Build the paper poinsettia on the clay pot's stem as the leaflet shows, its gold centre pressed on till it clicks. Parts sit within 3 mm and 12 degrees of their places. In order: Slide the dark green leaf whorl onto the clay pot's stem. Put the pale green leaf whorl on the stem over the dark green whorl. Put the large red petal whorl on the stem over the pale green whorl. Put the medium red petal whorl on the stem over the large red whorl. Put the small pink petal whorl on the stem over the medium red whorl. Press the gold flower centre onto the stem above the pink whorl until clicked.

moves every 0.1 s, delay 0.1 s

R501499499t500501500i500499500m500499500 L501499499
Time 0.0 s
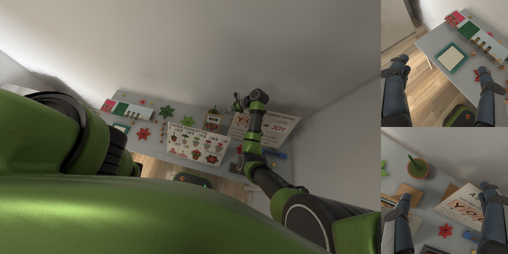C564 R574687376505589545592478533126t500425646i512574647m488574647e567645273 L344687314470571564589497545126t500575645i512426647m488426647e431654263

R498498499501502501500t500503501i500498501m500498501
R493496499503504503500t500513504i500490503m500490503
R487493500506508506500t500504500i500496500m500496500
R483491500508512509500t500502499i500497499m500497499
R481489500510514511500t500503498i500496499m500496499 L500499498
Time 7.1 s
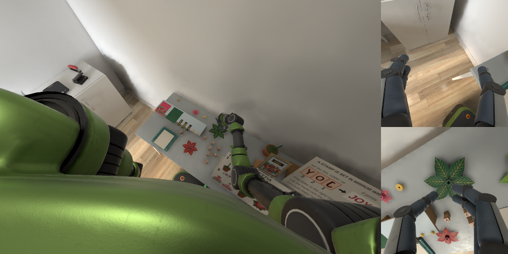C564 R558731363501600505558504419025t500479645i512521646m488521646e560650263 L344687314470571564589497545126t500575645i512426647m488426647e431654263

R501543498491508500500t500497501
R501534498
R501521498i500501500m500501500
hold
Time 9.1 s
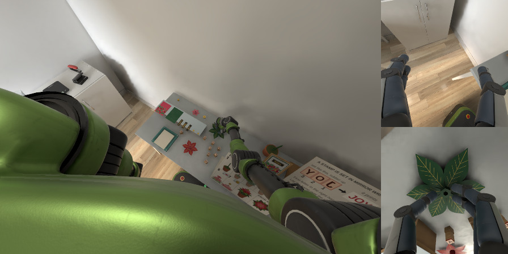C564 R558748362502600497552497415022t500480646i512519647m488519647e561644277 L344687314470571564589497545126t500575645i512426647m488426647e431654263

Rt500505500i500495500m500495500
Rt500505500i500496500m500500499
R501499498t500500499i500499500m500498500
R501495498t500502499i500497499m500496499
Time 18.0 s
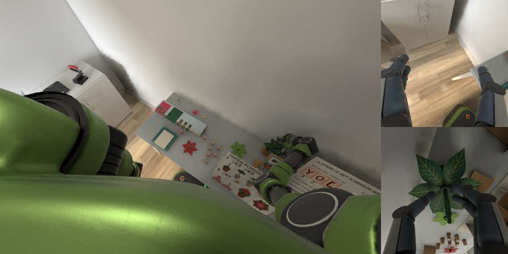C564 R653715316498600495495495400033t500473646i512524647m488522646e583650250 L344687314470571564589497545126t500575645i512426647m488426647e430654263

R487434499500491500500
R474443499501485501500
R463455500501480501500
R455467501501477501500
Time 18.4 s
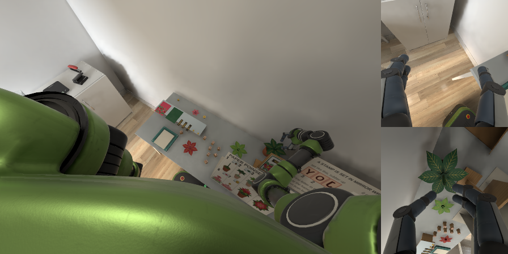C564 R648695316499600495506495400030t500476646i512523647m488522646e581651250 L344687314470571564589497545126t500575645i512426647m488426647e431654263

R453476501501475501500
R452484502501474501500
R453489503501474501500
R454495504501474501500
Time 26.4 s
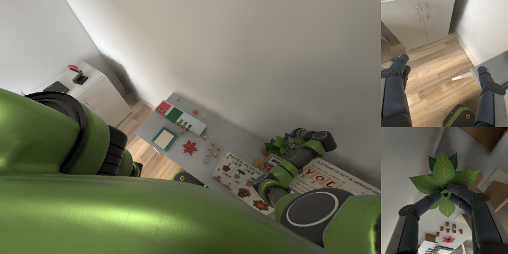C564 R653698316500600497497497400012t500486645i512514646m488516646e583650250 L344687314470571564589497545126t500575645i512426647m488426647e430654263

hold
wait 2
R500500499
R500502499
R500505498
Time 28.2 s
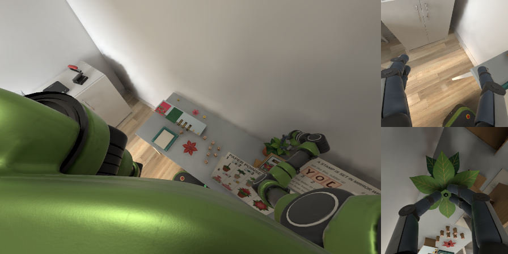C564 R653706316500600497497497400012t500486645i512514646m488516646e583650250 L344687314470571564589497545126t500575645i512426647m488426647e431654263

R501536499
R501534499
R500528499t500505498i500496499m500495499
R500517499t500502500i500499500m500498500
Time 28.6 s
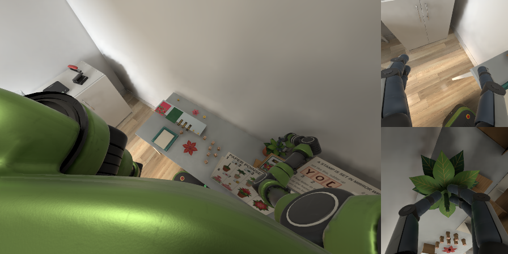C564 R653717316500600497497497400012t500486645i512514646m488516646e583650250 L344687314470571564589497545126t500575645i512426647m488426647e431654263

Rt500499500i500501500m500501500
Rt500498500i500502500m500502500
Rt500496500i500503500m500503500
Rt500495500i500504500m500503500
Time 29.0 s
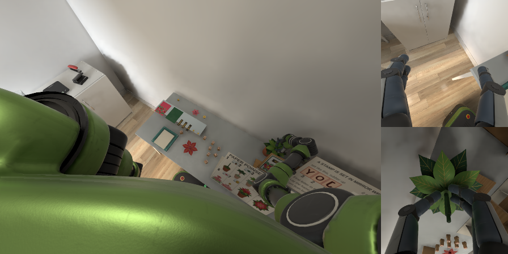C564 R653719316500600497497497400017t500484645i512517647m488519647e583650250 L344687314470571564589497545126t500575645i512426647m488426647e431654264

hold
Rt500496501m500503500
Rt500496501i500502500
Rt500496501m500503500
hold
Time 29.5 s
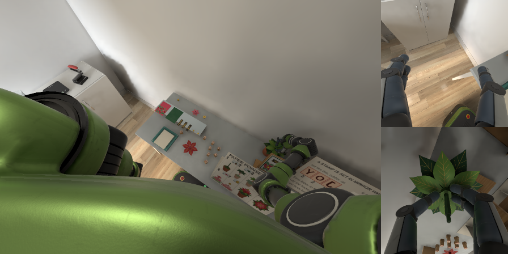C564 R653719317500600498497498400023t500481645i512519646m488521646e583650250 L344687314470571564589497545126t500575645i512426647m488426647e431654264

hold
Rt500497501m500501500
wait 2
Rt500497501i500499500
R500495499t500493501i500503500m500504500
R500485499t500492501i500504500
R500469499t500492501i500503500m500502500
R500451499t500499500m500498500
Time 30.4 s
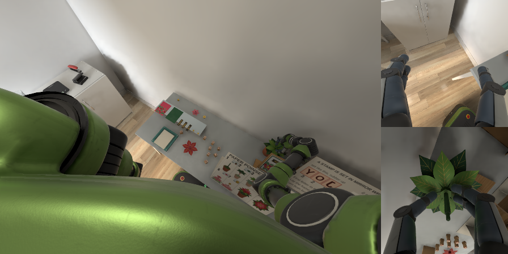C564 R653716316500600497497497400032t500474646i512522646m488525646e583650250 L344687314470571564589497545126t500575645i512426647m488426647e430654263

R491443501500498500500t500503500
R476445504500496500500
R458456508500493500500
R443469511500490500500
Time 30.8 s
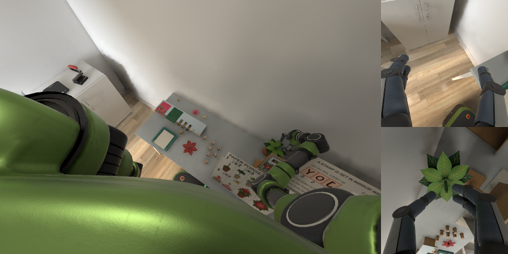C564 R649699317501600498500498400030t500476646i512523646m488523646e579651249 L344687314470571564589497545126t500575645i512426647m488426647e430654263

R434480512500488501500
R430487513500486501500
R429492513500486501500
R429495512500485501500
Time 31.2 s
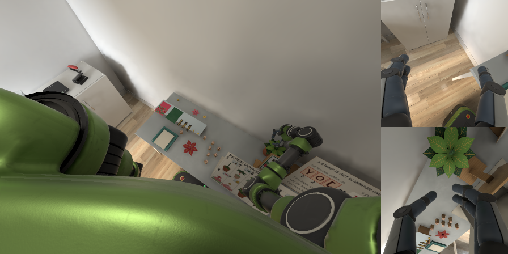C564 R628693321501600498513498401029t500476646i512523646m488522646e570654244 L344687314470571564589497545126t500575645i512426647m488426647e431654263

R429497512500484501500
R428498512500483501500
R428501511500483501500
R427503509500483501500
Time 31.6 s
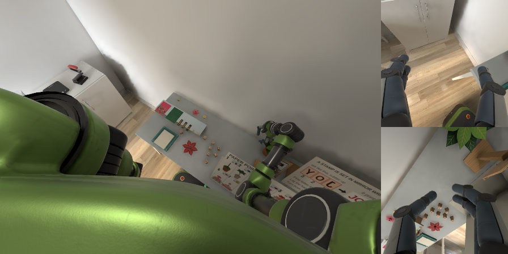C564 R605692326502600498530497405029t500476646i512523646m488522646e562655240 L344687314470571564589497545126t500575645i512426647m488426647e431654263

R428507508500482501500
R428510506500482501500
R429515504500482501500
R430519501501482501500
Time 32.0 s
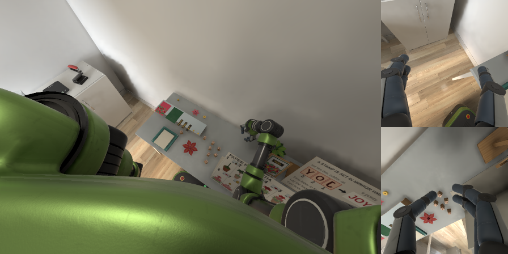C564 R582694328502600497549497413029t500476646i512523646m488522646e559656235 L344687314470571564589497545126t500575645i512426647m488426647e431654263

R432524498501481501500
R433527496501481501500
R433529495500482501500
R433530494500482501500
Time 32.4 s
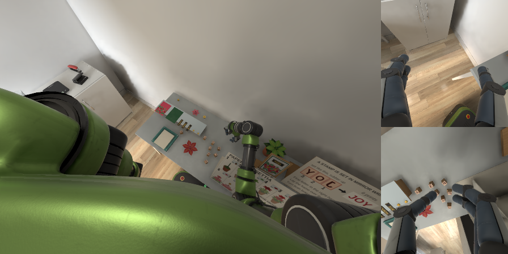C564 R560702328503600498566497425029t500476646i512523646m488522646e557656231 L344687314470571564589497545126t500575645i512426647m488426647e431654263

R434530495500482501500
R434529495500483501500
R434529495500484501500
R433530495500484501500
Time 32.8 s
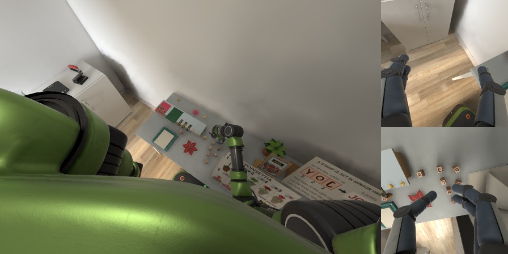C564 R538711326503600498579496439029t500476646i512523646m488522646e557656231 L344687314470571564589497545126t500575645i512426647m488426647e431654263

R434531496500485501500
R435533496500485501500
R437536496500486501500
R439539496500487501500
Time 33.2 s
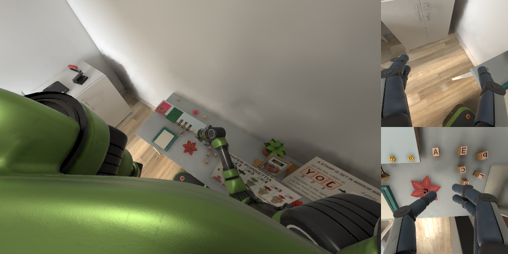C564 R517721325504600498588496453029t500476646i512523646m488522646e555656237 L344687314470571564589497545126t500575645i512426647m488426647e431654263

R447543497500489501500
R458548498501491501500
R473547498501493501500
R486541499
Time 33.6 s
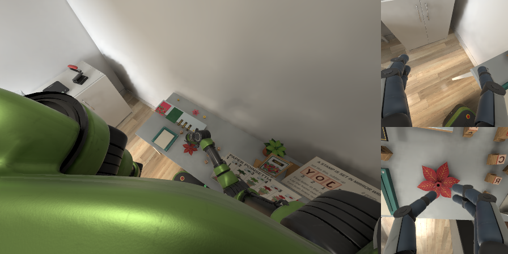C564 R500736324504600498593496465029t500476646i512523646m488522646e551655245 L344687314470571564589497545126t500575645i512426647m488426647e431654263

R495529499
R499516499
R501507499
hold
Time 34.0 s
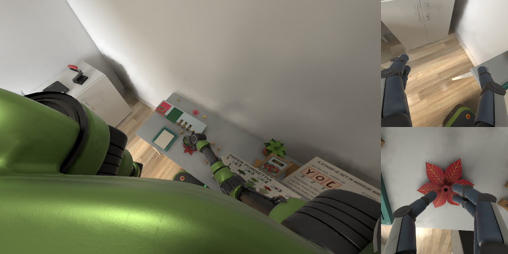C564 R498745323504600499594496467029t500476646i512523646m488522646e549654248 L344687314470571564589497545126t500575645i512426647m488426647e431654263

hold
hold
R501503499
R501507499
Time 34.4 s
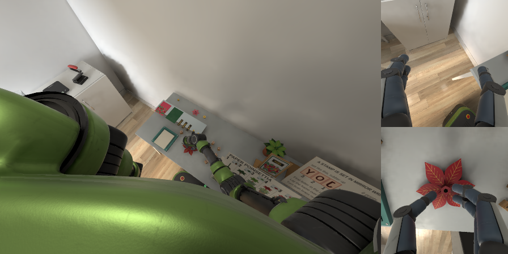C564 R498745324503600499594497467029t500476646i512523646m488522646e549654248 L344687314470571564589497545126t500575645i512426647m488426647e431654263

R501510499
R501511500t500505500i500496500m500497501
R501509500i500489500m500490501
R501506499t500506500i500490500
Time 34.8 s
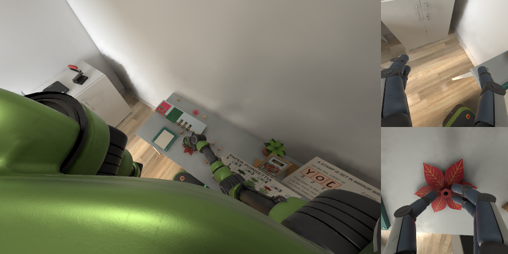C564 R498749324503600499594497467022t500480646i512519647m488519647e548653250 L344687314470571564589497545126t500575645i512426647m488426647e431654263

Rt500505500i500495500m500494500
Rt500505500i500497500m500500499
R501500498t500501499i500499499m500496498
R501495498499500500500t500504498i500496498m500493497
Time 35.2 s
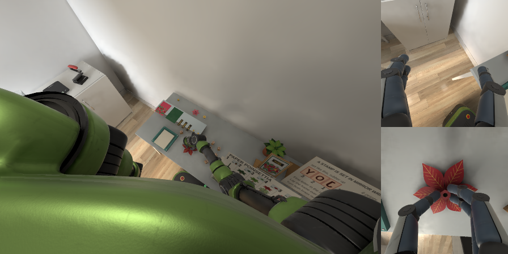C564 R498749324503600499594497467014t500484645i512513647m488517647e548653250 L344687314470571564589497545126t500575645i512426647m488426647e431654264

R501486498t500507497i500494498m500490497
R501477499
R501470499i500496499m500492498
R501467499
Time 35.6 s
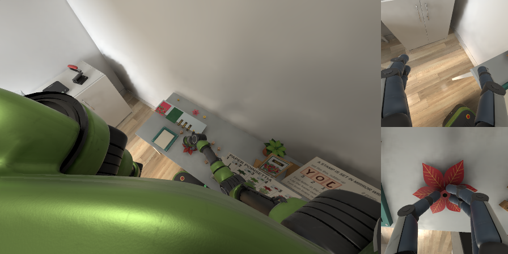C564 R498743324503600498594497467012t500484645i512511646m488515647e549654247 L344687314470571564589497545126t500575645i512426647m488426647e431654263

R501470499
R501475499
R501484499
hold
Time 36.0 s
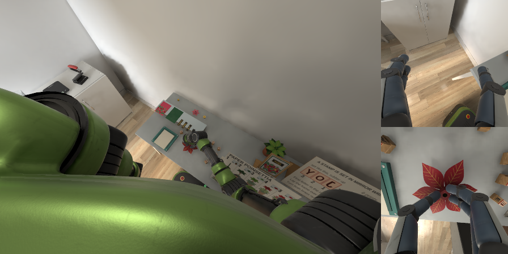C564 R498735324503600499594497467012t500484645i512511646m488515647e551655245 L344687314470571564589497545126t500575645i512426647m488426647e431654263

hold
hold
hold
R502489499500501500500
R505477500500503500500
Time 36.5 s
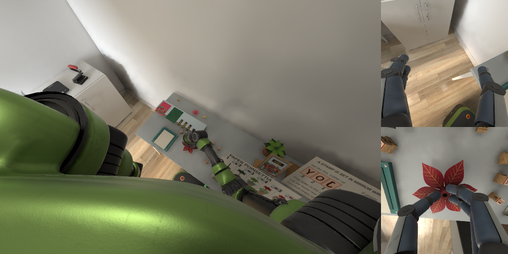C564 R498734324503600498594496467012t500484645i512511646m488515647e551655244 L344687314470571564589497545126t500575645i512426647m488426647e431654263

R517463501501507500500
R530455502501510500500
R544453502500514500500
R553454502500515500500
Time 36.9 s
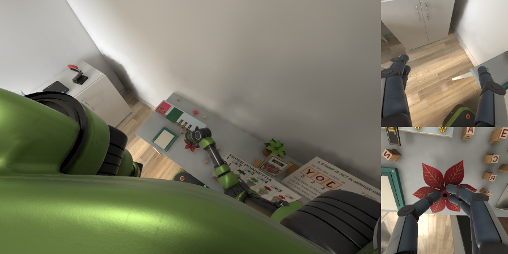C564 R506721325503600499591497458012t500484645i512511646m488515647e554655239 L344687314470571564589497545126t500575645i512426647m488426647e431654263

R558456502500517500500
R561458503500517500500
R562460503500518499500
R563462502500518499500
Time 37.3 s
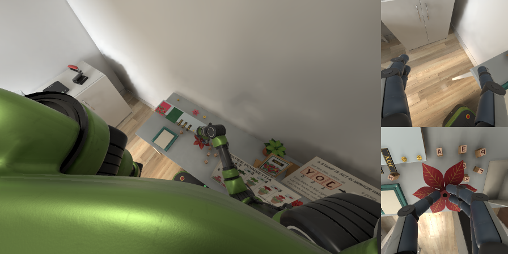C564 R524707326502600498581498442012t500484645i512511646m488515647e557656233 L344687314470571564589497545126t500575645i512426647m488426647e431654263

R564462502500519499500
R565463501500519499500
R565463500500519499500
R565463499500519500500
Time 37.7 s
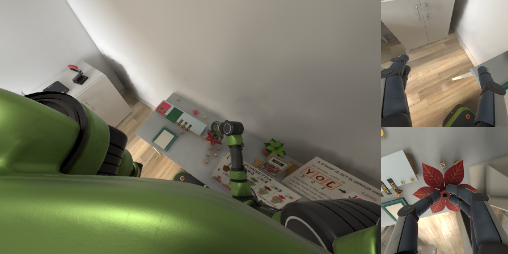C564 R545695327501600498567498426012t500484645i512511646m488515647e557656230 L344687314470571564589497545126t500575645i512426647m488426647e431654263

R566464498500519500500
R566465497500518500500
R567467496500518499500
R568470494500518499500
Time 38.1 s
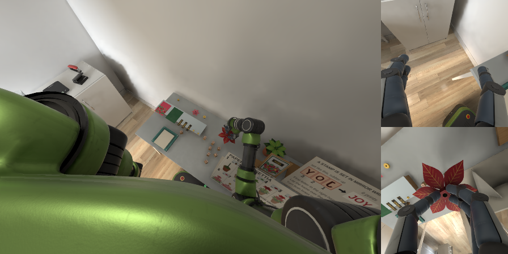C564 R565684327500600498551498414012t500484645i512511646m488515647e558656233 L344687314470571564589497545126t500575645i512426647m488426647e431654263

R570474493500517499500
R571478492500517499500
R573485490499516500500
R574490489499515500500
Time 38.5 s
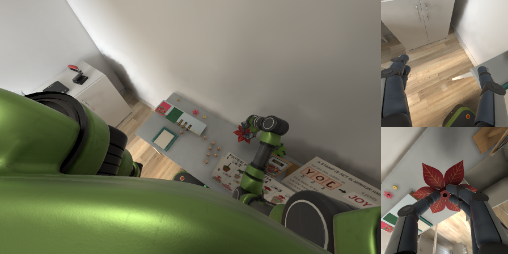C564 R587676325500600498533499406012t500484645i512511646m488515647e560656238 L344687314470571564589497545126t500575645i512426647m488426647e431654263

R574497489499514500500
R574502489500514499500
R574507489500513499500
R573511488500512499500
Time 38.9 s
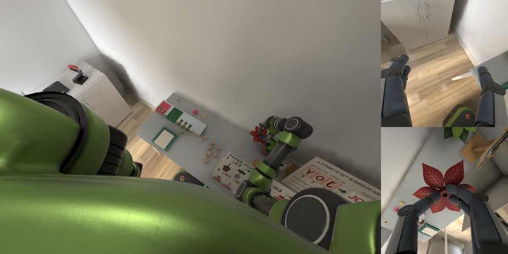C564 R611676322499600498518498402012t500484645i512511646m488515647e566655243 L344687314470571564589497545126t500575645i512426647m488426647e431654263

R572515488500511499500
R571519488500510499500
R569524488500509500500
R567528488500508500500
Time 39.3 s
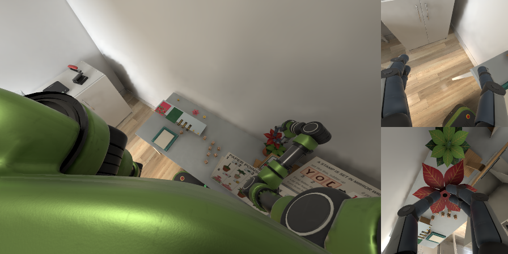C564 R634682319499600498507498400012t500484645i512511646m488515647e575653247 L344687314470571564589497545126t500575645i512426647m488426647e431654263

R560533489500507499500
R550536491500505499500
R534536493500504499500
R519531496
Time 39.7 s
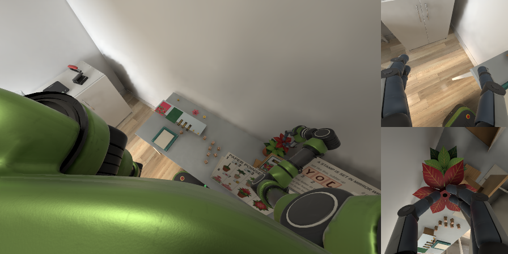C564 R651693316498600498500498400012t500484645i512511646m488515647e583650250 L344687314470571564589497545126t500575645i512426647m488426647e430654263

R508521498
hold
hold
hold
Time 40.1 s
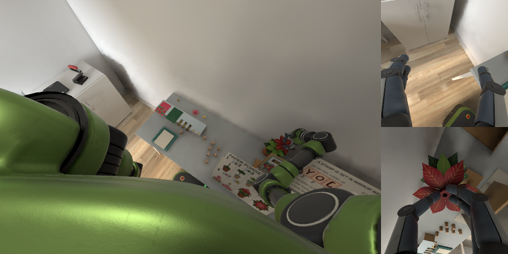C564 R653698316499600498499498400012t500484645i512511646m488515647e583650250 L344687314470571564589497545126t500575645i512426647m488426647e431654263

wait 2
R500500498
R500502497
R500505497
R499508497
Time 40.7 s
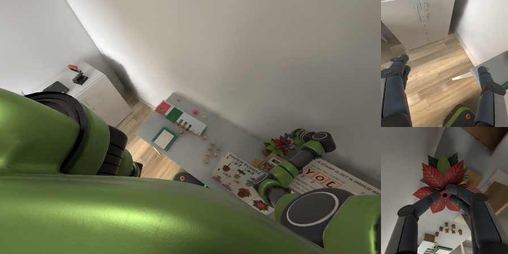C564 R653699316499600498499498400012t500484645i512511646m488515647e583650250 L344687314470571564589497545126t500575645i512426647m488426647e431654263

R500510498
R500511499
R500510499
R500508499
